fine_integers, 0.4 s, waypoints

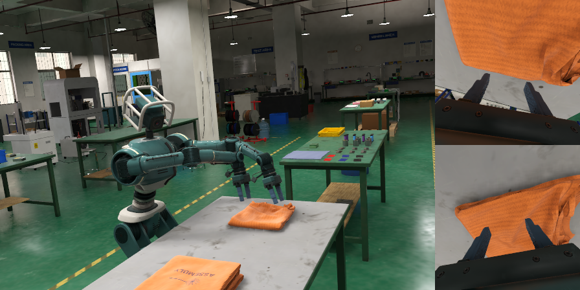R 479 138 903, 21 -12 -97, 5 99 -11, 68. L 657 134 903, 34 -14 -93, 6 99 -12, 68. Base. Camera 1295 -1655 1512, -46 87 -16, 89 45 -9
47865,13845,90253,588,29257,-1710,6806,65746,13357,90261,545,27822,-1899,6776,0,0,0

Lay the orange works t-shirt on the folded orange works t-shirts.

47848,13871,90263,586,29254,-1717,6806,65735,13383,90277,544,27818,-1906,6776,100,-4729,-21
